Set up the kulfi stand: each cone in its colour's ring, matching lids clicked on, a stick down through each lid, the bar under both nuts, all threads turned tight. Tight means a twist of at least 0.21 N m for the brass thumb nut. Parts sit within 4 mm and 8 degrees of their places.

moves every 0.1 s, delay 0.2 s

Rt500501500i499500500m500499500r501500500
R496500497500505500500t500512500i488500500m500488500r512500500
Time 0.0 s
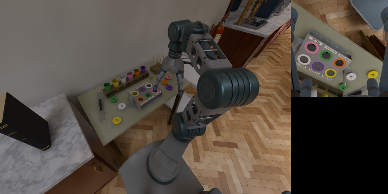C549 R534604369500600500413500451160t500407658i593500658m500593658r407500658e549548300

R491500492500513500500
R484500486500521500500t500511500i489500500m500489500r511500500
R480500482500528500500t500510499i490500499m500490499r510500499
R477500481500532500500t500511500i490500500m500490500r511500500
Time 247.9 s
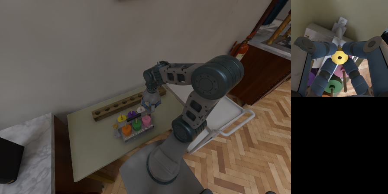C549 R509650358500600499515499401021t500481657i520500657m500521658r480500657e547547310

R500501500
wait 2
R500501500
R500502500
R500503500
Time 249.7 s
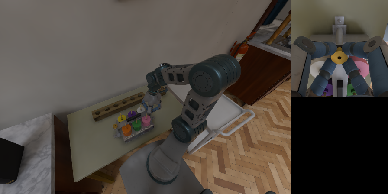C549 R509654358494600498452495412021t500480657i520500657m500520657r479500657e547547311

R499500499496557499500
R500500499497557499500
R500500499497556499500
R499500499496556499500
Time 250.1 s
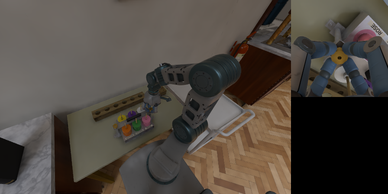C549 R509654358495600497403494478021t500480657i520500657m500520657r480500657e547547311

R499500499496557499500
R500500499497557498500e501500502
R500500499497556498500
R500500499497556499500
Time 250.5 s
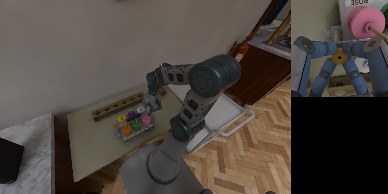C549 R509654358495600497419497559021t500480657i520500657m500520657r480500657e546547311

R500500500496557499500
R500500499497557499500
R500500499497556499500e502501500
R500500499497556499500
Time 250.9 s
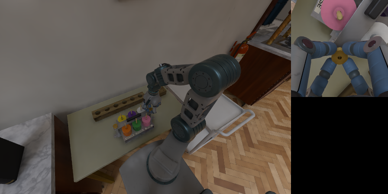C549 R509654358495600497490502600021t500480657i520500657m500520657r480500657e546547311

R500500499497556499500
R500500499496557499500
R500500499496557499500e502500502
R500500499497556498500
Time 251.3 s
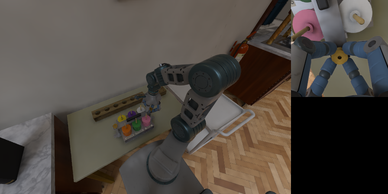C549 R509654358495600498568505573021t500480657i520500657m500520657r480500657e546547311

R500500499497556498500
R500500499497557499500
R500500499497557499500
R500500499497553499500e502501501
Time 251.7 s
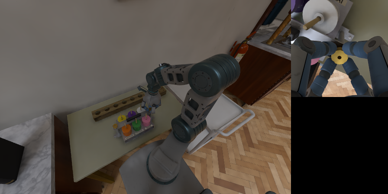C549 R509654358495600497600505498021t500480657i520500657m500520657r480500657e546547311

R500500499498533499500t500508497i488500495m501487495r512500495
hold
hold
hold
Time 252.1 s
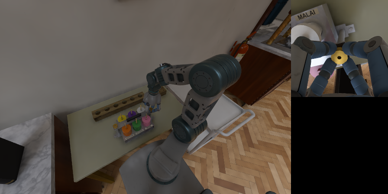C549 R509654358494600498580503441021t500480658i520500657m500520657r480500657e546547312

R500496499t500506497i491500496m500490495r509500495
R500493499500496500500t500502499i497500499m500497499r503500499
R500493499501476501500t500499500i501500500m500501500r499500500
R500494499502453502500t500497500i503500500m500503500r497500500
